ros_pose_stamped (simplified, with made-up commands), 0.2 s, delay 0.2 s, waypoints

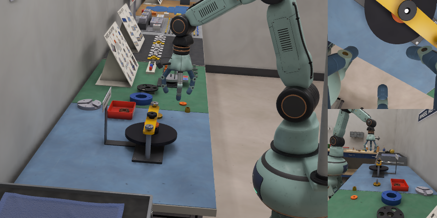R 382 -165 1088, 1 0 -100, 9 -100 1, 79, tips 0 -48 147, 41 24 147, -41 24 147. Base. Camera 350 1487 1648, 5 -93 -36, -100 -7 6
pose: {position: {x: 0.3816, y: -0.1653, z: 1.0885}, orientation: {x: 0.999, y: 0.044, z: 0.003, w: 0.003}}
gripper: {position: 0.0795}
thumb: {thumb_x: 0.0000, thumb_y: -0.0479, thumb_z: 0.1470}
index: {index_x: 0.0414, index_y: 0.0235, index_z: 0.1465}
middle: {middle_x: -0.0410, middle_y: 0.0243, middle_z: 0.1469}
base: {forward: 0.0000, left: 0.0000, turn_left: 0.000}

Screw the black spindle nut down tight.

finished: true
